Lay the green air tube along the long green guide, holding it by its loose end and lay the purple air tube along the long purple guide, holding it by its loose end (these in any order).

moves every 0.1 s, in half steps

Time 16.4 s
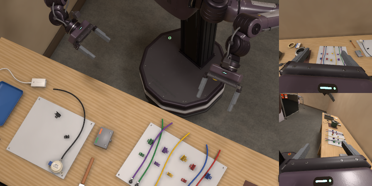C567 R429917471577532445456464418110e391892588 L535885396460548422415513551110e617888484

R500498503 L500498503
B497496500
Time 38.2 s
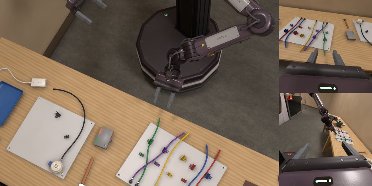C567 R424917512577532445456464417110e386892629 L487957423467559426409500541049e584883475

hold
hold
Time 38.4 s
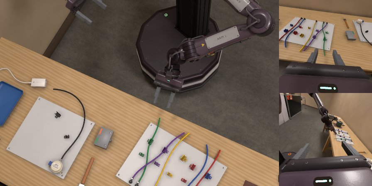C567 R424917512577532445456464417110e386892629 L487957423467559426409500541049e584883475

hold
hold
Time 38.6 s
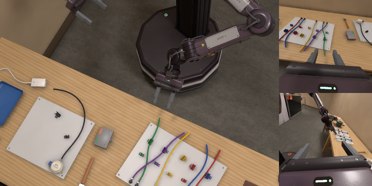C567 R424917512577532445456464417110e386892629 L487957423467559426409500541049e584883475

hold
hold
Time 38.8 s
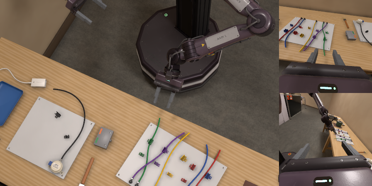C567 R424917512577532445456464417110e386892629 L487957423467559426409500541049e584883475

done
